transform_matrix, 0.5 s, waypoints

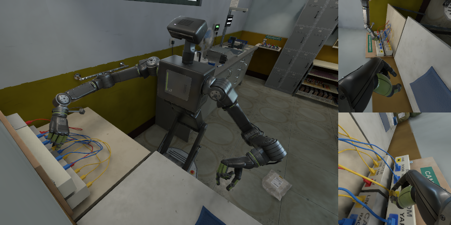R 665 -283 165, 61 3 -79, 16 97 16, 3, tips 10 32 124, 16 56 125, 7 45 62, -10 43 55, -22 42 50. L 381 420 207, 68 7 -73, -9 100 1, 12, tips 16 -28 125, 15 -66 126, 6 -44 74, -10 -41 66, -21 -39 59. Base. Camera 785 383 763, -69 -42 -59, -57 82 9
right matrix: -0.778 0.164 0.606 0.665 0.229 0.973 0.031 -0.283 -0.585 0.163 -0.795 0.165; gripper: 0.003; thumb: 0.010 0.032 0.124; index: 0.016 0.056 0.125; middle: 0.007 0.045 0.062; ring: -0.010 0.043 0.055; little: -0.022 0.042 0.050
left matrix: -0.725 -0.090 0.683 0.381 -0.060 0.996 0.067 0.420 -0.686 0.008 -0.727 0.207; gripper: 0.012; thumb: 0.016 -0.028 0.125; index: 0.015 -0.066 0.126; middle: 0.006 -0.044 0.074; ring: -0.010 -0.041 0.066; little: -0.021 -0.039 0.059
base: 0.000 0.000 0.000

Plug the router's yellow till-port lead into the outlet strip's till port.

right matrix: -0.780 0.163 0.604 0.675 0.228 0.973 0.032 -0.282 -0.583 0.163 -0.796 0.165; gripper: 0.000; thumb: 0.014 0.053 0.117; index: 0.019 0.037 0.117
left matrix: -0.725 -0.090 0.683 0.380 -0.061 0.996 0.067 0.420 -0.686 0.007 -0.727 0.207; thumb: 0.016 -0.028 0.124; ring: -0.010 -0.041 0.065; little: -0.022 -0.039 0.059
